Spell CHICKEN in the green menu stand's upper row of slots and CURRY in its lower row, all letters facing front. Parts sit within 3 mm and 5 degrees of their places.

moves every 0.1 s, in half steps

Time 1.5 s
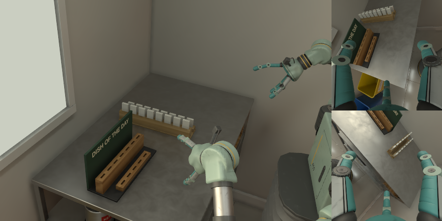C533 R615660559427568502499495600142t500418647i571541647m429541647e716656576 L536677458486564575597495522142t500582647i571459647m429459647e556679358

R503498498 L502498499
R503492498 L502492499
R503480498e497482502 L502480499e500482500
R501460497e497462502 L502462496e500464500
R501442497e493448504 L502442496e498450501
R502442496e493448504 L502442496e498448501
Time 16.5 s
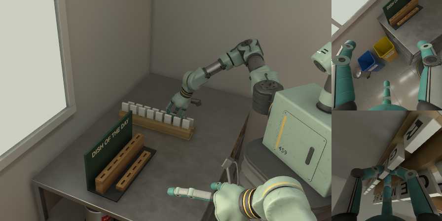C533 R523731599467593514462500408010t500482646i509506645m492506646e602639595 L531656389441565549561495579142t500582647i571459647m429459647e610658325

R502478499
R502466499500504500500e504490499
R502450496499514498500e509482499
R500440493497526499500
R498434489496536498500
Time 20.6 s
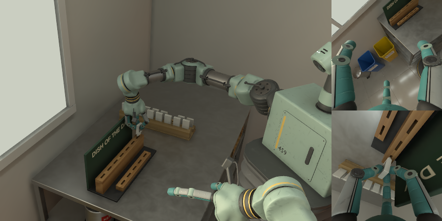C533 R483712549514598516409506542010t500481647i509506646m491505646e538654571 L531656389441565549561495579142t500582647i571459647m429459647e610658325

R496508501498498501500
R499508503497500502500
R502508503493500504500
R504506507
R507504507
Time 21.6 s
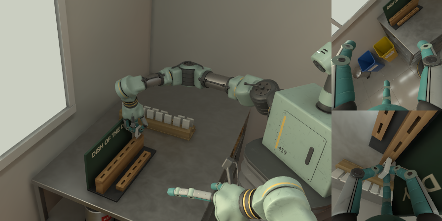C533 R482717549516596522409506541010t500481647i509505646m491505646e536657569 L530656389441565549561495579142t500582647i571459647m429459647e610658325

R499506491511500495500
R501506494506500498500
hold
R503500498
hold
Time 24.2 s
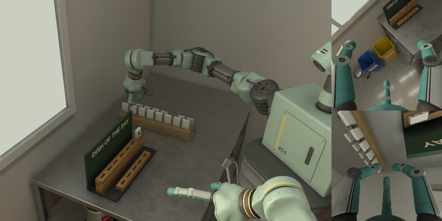C533 R475695575491595529407502464032t500475647i521512646m479512647e547646579 L530656389441565549561495579142t500582647i571459647m429459647e610658325

R504520572503452505500
R527520556502452503500
R548520545502452503500
R571520528499452503500
R589522516499452503500
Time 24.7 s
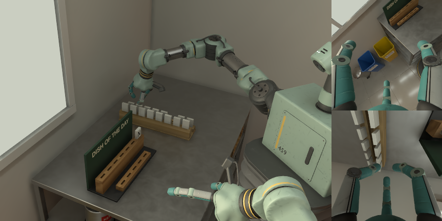C533 R483700586479594525426501433032t500475647i521512646m479512647e561633587 L531656389441564549561495579142t500582647i571459647m429459647e610658325

R608522504499452503500e598432527
R615524497499452503500e603444523
R613524494499454503500e597458518
R603526493498456501500e587470513
R593534492498464501500e572482508
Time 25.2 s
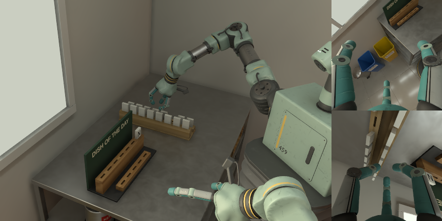C533 R507706585470594516454501411032t500475647i521512646m479512647e584620591 L531656389441564549561495579142t500582647i571459647m429459647e610658325

R583540492498474501500e559494507
R561540494500486500500
R538534497500494500500
R518524498
R509512499
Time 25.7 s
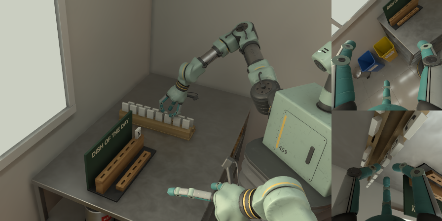C533 R517715584468594513462500407032t500475647i521512646m479512647e592620592 L531656389441565549561495579142t500582647i571459647m429459647e610658325

R504502499
hold
hold
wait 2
R503510501
R503522501t500505500i497498500m504498500
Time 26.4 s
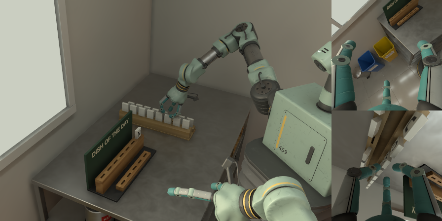C533 R517716584468594513462500408032t500475647i521512646m479512647e592620592 L531656389441564549561495579142t500582647i571459647m429459647e610658325

R503532501i496498500
R502534499t500506500m504498500
R502528499t500506500i496498500m504497500
R503520498t500505500i496498500m504497500
R502510499t500506500i496498500m504497500
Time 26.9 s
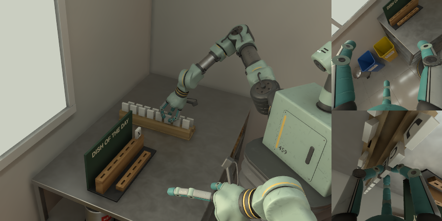C533 R517723584468594513462500408019t500483647i515509646m485509647e589623593 L530656389441565549561495579142t500582647i571459647m429459647e610658325

R504506499t500500499i496498500m505497499
Ri501500500m505497499
Rm505496499
Rm502498500
Rt500505498i495497498m503498498
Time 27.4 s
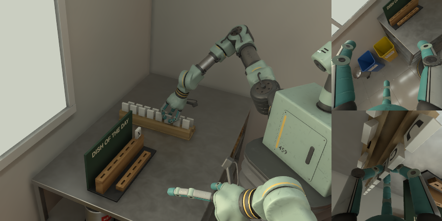C533 R517724584468594513462500408016t500482647i515509646m489507647e588624593 L530656389441565549561495579142t500582647i571459647m429459647e610658325

Rt500507498i492495497m505496497
R502496499
R502494499i496497498
R502490499t500505498i498497499e503504501
R502480499i499497499m503495497
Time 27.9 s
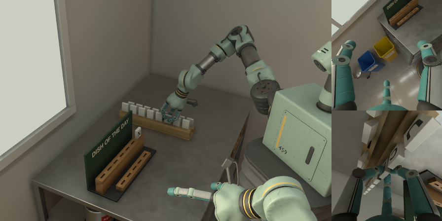C533 R517723584468594513462500408012t500483647i510507645m490507646e588624593 L531656389441565549561495579142t500582647i571459647m429459647e610658325

R502468499500502500500
R501456497499512498500
R498448494499524498500
R491446487496536498500i499496499m501495499
R484446482496542498500
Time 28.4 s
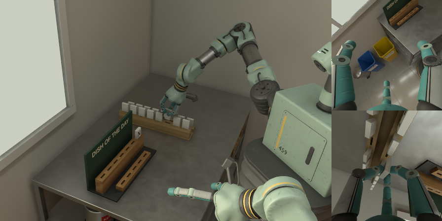C533 R516713583472594517448499415012t500483647i511507646m490507646e589620592 L531656389441564549561495579142t500582647i571459647m429459647e610658325

R475454476496544498500e462498493
R470464472498544497500e453506494
R465472468498544497500i496497498m504497497
R461478466495544496500
R457486459495544496500
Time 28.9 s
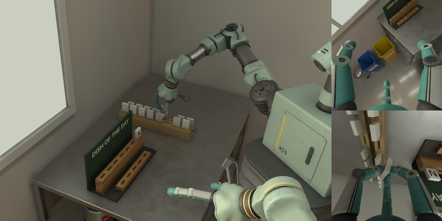C533 R508707577481596522422499437011t500483647i510507645m491507645e579621590 L530656389441565549561495579142t500582647i571459647m429459647e610658325

R452490452496544498500
R453492450498544497500
R456494447498544497500
R463494443496544498500i498497498m502496499
R469496441496544498500
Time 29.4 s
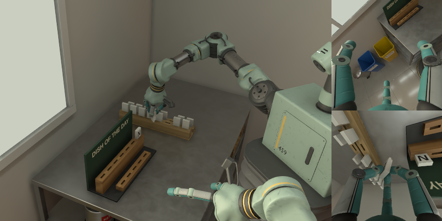C533 R498706565492597524406500467011t500483647i510507645m491507645e563630587 L530656389441565549561495579142t500582647i571459647m429459647e610658325

R475494440496546498500
R481494438496546498500
R486494435498544497500
R492494433498544497500
R499494432498544497500
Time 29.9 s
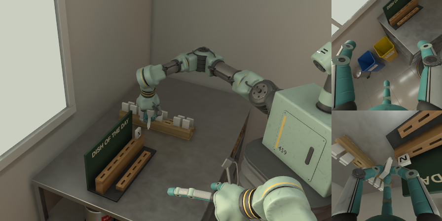C533 R494705551503597523400503500011t500483647i510507645m491507646e550645581 L530656389441565549561495579142t500582647i571459647m429459647e610658325

R501494432496544498500
R502498437496544498500
R496500443498546497500
R487506454498544497500
R474510464498542497500
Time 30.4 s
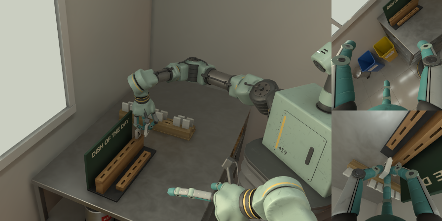C533 R492706538512598518406506534011t500483647i510507645m491507646e540654573 L531656389441565549561495579142t500582647i571459647m429459647e610658325

R450522482497528499500
R430530495
R434528505500504500500
R453518509
R477508508
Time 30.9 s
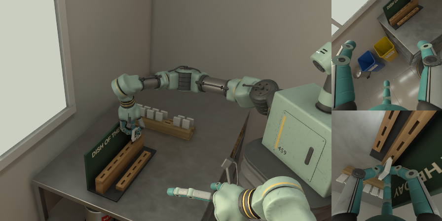C533 R479712538515598516410507543011t500483647i510507645m491507646e532661564 L530656389441565549561495579142t500582647i571459647m429459647e610658325

R492500505
R499498503
hold
hold
hold
R501500497502500499500m503497498
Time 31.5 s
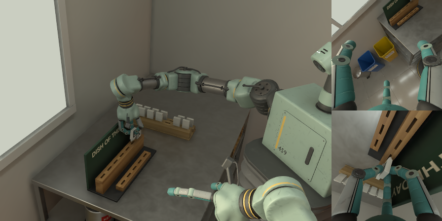C533 R478712539514598516410507542011t500483647i510507645m491507646e532661563 L530656389441565549561495579142t500582647i571459647m429459647e610658325

R501504497505500497500
R499506496507500493500
R501508497504500495500
R503508501499500498500
R505508504495500503500
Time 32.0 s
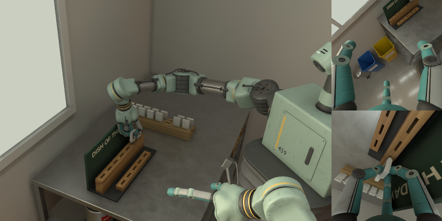C533 R478714538518597518410508543011t500483647i510507645m491507645e530662561 L530656389441565549561495579142t500582647i571459647m429459647e610658325

R507506507
R506504506500500500500
R504504499509500496500
R500506493517500494500
R497506488521500491500
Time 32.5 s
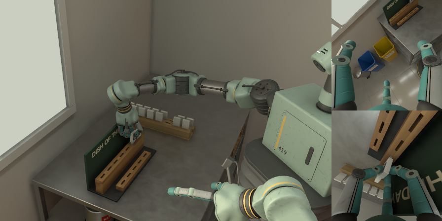C533 R478717539519596523410508543011t500483647i509507645m491507645e530663560 L531656389441564549561495579142t500582647i571459647m429459647e610658325

R497506488517500494500e472494464
R499504491512500497500
R501504494506500498500
R502504496
hold
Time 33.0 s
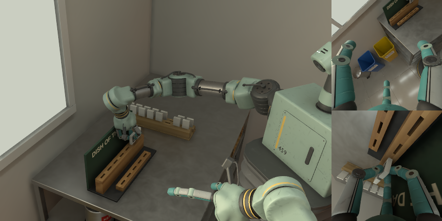C533 R477718538522593529410508544011t500483647i509507645m491507645e526663555 L531656389441564549561495579142t500582647i571459647m429459647e610658325

hold
hold
Rt500503499i499499500m501498500
R504496499t500500499i500499500m501500500
R504494499t500498500i501501500m499501500
R504490499t500497500i503501500m497501500
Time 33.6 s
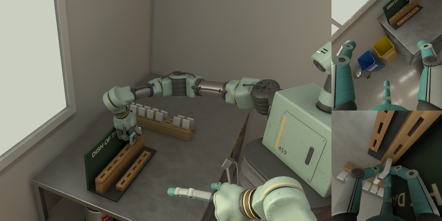C533 R477718537522593529410508543013t500481647i510508645m491508645e526663555 L530656389441565549561495579142t500582647i571459647m429459647e610658325

R504476499t500497500i504502500m496502500
R506458498500498500500t500496500i506502501m493503501e495466503
R515440497501488502500t500498500i506502501m493503501e500450514
R524430496501474502500t500498500i506502501m493502501e505440523
R533430503501464502500t500498500i505502501m494502501e516444532
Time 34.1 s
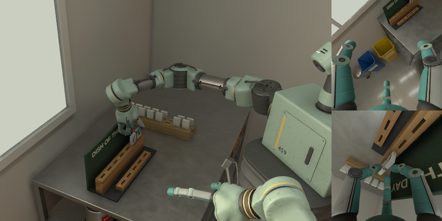C533 R480708537518593531406507535027t500477647i518510646m482511646e527655558 L530656389441565549561495579142t500582647i571459647m429459647e610658325

R535436513501458502500i504502501m496501500e525454539
R530448528499456503500
R524460541499454503500
R517472551501454502500
R512482559501454502500
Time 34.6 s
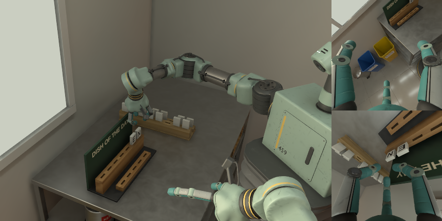C533 R484699545505593536400505501032t500475647i520512647m479512646e535648569 L531656389441564549561495579142t500582647i571459647m429459647e610658325

R509494568501454502500
R505502578499454503500
R502508587499454503500
R498512597499452503500
R496516600501452502500
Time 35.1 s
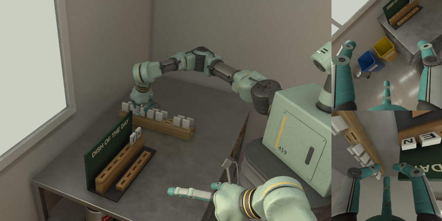C533 R484701564491593534406503466032t500475647i521512647m479512646e548644580 L531656389441564549561495579142t500582647i571459647m429459647e610658325

R494518601502452503500
R494518601501452504500
R494518601501452504500
R496518600499452503500
R496518600499452503500
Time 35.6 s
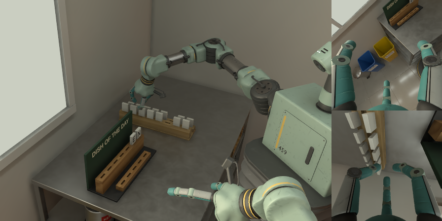C533 R483705584479593530422502438032t500475647i521512647m479512646e562637587 L531656389441564549561495579142t500582647i571459647m429459647e610658325

R496518596499452503500
R495518591501452504500
R497516583501452504500
R498514578501454504500
R496516572501460504500
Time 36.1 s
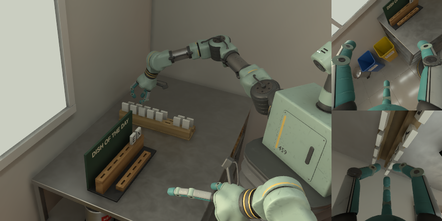C533 R481710606467592518451500413032t500475647i521512647m479512646e568635589 L531656389441564549561495579142t500582647i571459647m429459647e610658325

R496516567502468503500
R498518556501478502500
R498518542
R501512523
R502504511
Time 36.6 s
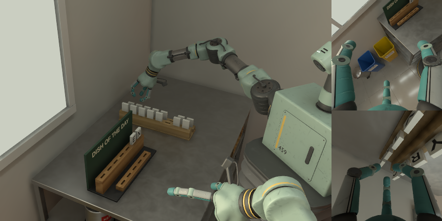C533 R480714616464592514462500407032t500475647i521512647m479512646e566637589 L530656389441565549561495579142t500582647i571459647m429459647e610658325

hold
hold
R503518501
R501542502
R501558502
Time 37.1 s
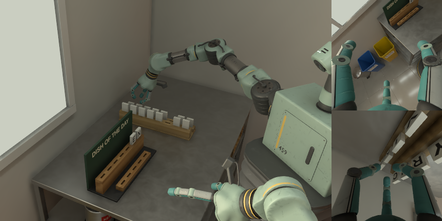C533 R480718617464592514463500407032t500475647i521512647m479512646e565638588 L531656389441564549561495579142t500582647i571459647m429459647e610658325

R501560502t500505500i496498500m503498500
R501552502501502502500t500506500i496497500m504498500
R503542501t500506500i495497500m504498500
R504530499t500506500i495497500m504498500
R503520498t500506500i495497500m504498500
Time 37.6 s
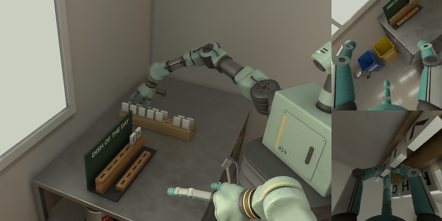C533 R480729617463592515462500408021t500482647i516509647m483510646e560642587 L530656389441565549561495579142t500582647i571459647m429459647e610658325

Rt500504500i495497500m504497500
R502504499t500503499i498498499m502498499
Rt500506497i495496497m505496497
Ri496496496
hold
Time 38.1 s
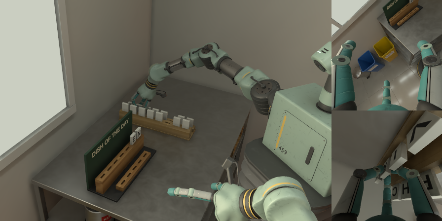C533 R480731617463592515462500408014t500485647i512508646m487509646e559643586 L531656389441564549561495579142t500582647i571459647m429459647e610658325

Ri497495498m503496498
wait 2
R503496498
R503492498
R503480498
R503466498499502498500
R501444494499514498500i498495497m502495498
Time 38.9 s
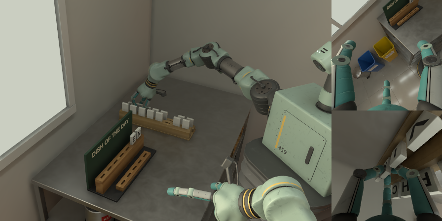C533 R480729617464592515461500408015t500485647i512508646m487509646e560642587 L530656389441565549561495579142t500582647i571459647m429459647e610658325

R501424490499526498500
R501412480498536497500
R501408473498540497500
R501412461498544497500t500506497i498495499m501496499
R500418452496544498500
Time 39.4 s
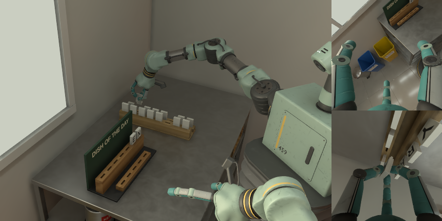C533 R480713613470593521442500418014t500484647i512508645m487508645e564637588 L531656389441564549561495579142t500582647i571459647m429459647e610658325

R500428441496546498500
R501438432496546498500
R499448422498546497500
R499454415498544497500
R499460403498544497500
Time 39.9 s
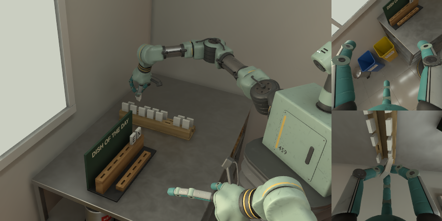C533 R479699600480594528418500443015t500484647i512508646m487508645e560637586 L531656389441565549561495579142t500582647i571459647m429459647e610658325

R500464397498544497500
R500468393498546497500
R498468391496546498500
R498470391498546497500
R500468390497544495500e426528448
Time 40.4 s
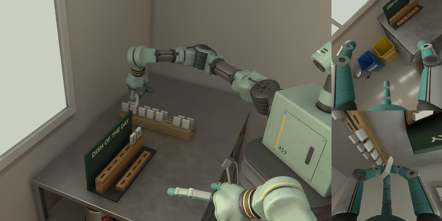C533 R478692576493595530404501474015t500484647i512508646m487508645e548644580 L530656389441565549561495579142t500582647i571459647m429459647e610658325

R500470390497544495500e427516443
R498468391498546497500e429500442
R498472394498546497500e433488441
R498476398498546497500e439474439 Le497506502
R498482406498546497500e447466444 Le497504502
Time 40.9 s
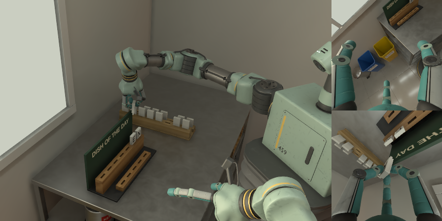C533 R477687550507596527401504510015t500484647i512508646m487508645e534644568 L531656389441565549561495579142t500582647i571459647m429459647e610658325

R498494413498546497500e454464444
R499510425496544498500e461472451
R497526433496540498500e465482454
R494554439497528499500e468510459
R491582446
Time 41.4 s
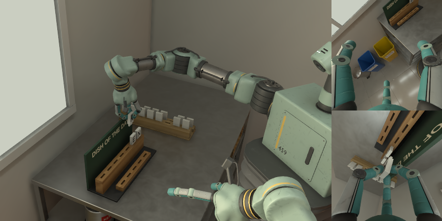C533 R476691533517596522409507541015t500484647i512508646m487508645e526638558 L531656389441565549561495579142t500582647i571459647m429459647e610659325

R492602462
R491604479
R496582493
R497554499
R500526500
